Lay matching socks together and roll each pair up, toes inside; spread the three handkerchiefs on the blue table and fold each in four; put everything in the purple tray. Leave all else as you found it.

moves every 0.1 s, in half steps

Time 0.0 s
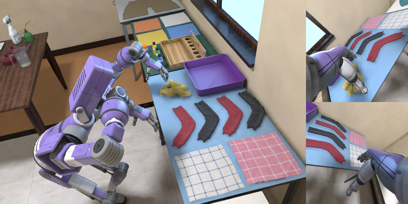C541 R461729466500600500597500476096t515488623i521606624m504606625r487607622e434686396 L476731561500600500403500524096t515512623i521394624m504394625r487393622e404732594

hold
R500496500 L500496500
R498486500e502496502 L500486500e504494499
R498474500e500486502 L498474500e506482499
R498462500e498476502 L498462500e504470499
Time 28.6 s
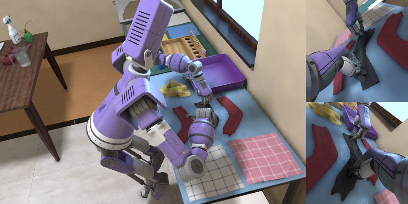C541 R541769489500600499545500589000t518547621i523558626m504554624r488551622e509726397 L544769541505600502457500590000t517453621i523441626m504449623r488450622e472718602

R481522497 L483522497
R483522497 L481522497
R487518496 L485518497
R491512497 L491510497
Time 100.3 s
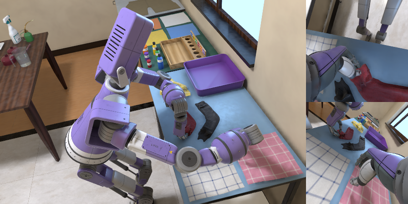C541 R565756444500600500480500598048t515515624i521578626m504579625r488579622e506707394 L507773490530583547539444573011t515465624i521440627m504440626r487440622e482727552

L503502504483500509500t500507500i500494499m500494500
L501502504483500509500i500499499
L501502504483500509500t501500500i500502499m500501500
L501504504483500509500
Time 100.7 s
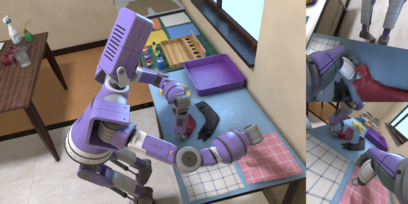C541 R565756444500600500480500598048t515515624i521578626m504579625r488579622e506707394 L507773490525589538542455579024t515472624i521433626m504434626r488434622e479727556

L503504504483500509500t500498500i500501500r500502500
L503502504481500509500t500499500i500501500m500501500r500501500
L503502504483500509500m500501500
L503502504483500509500t500496499i500502499m500502499r500505500
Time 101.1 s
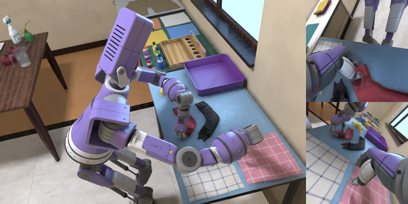C541 R565756444500600500480500598048t515515624i521578626m504579625r488579622e506707394 L507774491518595525545469584021t515471624i521435625m504435625r488435622e476726560

L503502504484500511500t500491498i500504499m500503499
L501504504484500511500t501489497i500505499m500503499
L500504502483500509500
Lm500502500r500501500
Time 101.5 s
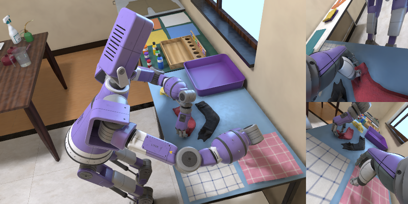C541 R565756444500600500480500598048t515515624i521578626m504579625r488579622e506707394 L507775491511598514547482587009t516463622i521439624m504438624r488440622e473726562

Lt500499500m500501500r500501500
L500502500498500500500t500501501i500499500
Lt500502501r500501500
Lt500503501r500501500
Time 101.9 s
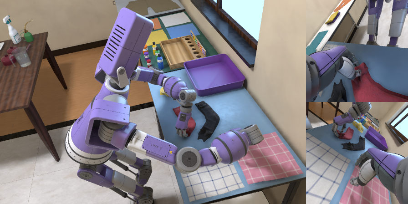C541 R565756444500600500480500598048t515515624i521578626m504579625r488579622e506707394 L507775491511599512547485587009t516463623i521439624m504439625r488441622e473726563

Lt500501500
L500502502502500500500t500499500i500501500r500501500
L503502504504500499500t500496499i500503500m500501500
L503502504504500499500t500494499i500504500m500502500
L503502504504500499500i500504499
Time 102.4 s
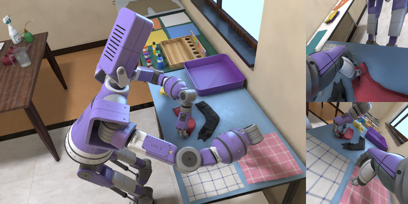C541 R565756444500600500480500598048t515515624i521578626m504579625r488579622e506707394 L507775491511598514546483587007t516461622i521440625m504439625r488442622e473726563

L501500504t500495499i500504499m500503499r500501500
L501500504500500500500m500503499r500502500
L503500504498500500500i499504499
L503502504496500503500t500495499
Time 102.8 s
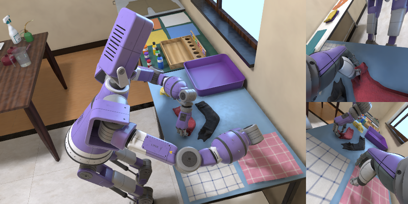C541 R565756444500600500479500598048t515515624i521578626m504579625r488579622e506707394 L508775492511598514546483587004t516460622i521441625m504441624r488444622e473726563

L503500504496500503500r500501500
L503500506496500503500i500504499m500503500
Lt500495498i500505499r500501500
Lt500494498r500501500
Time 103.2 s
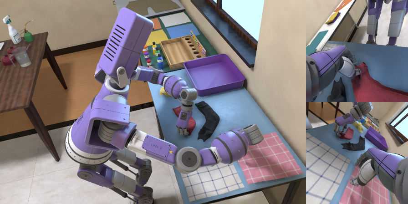C541 R565756444500600500479500598048t515515624i521578626m504579625r488579622e506707394 L508775493509599512547485587004t516460623i521441625m504441625r488445622e473725564

Lm501503499r500502500
Li500506498m501503499
hold
hold
Lm500503499
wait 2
L500498500498500500500
L502492502494500501500
L503486506491500504500
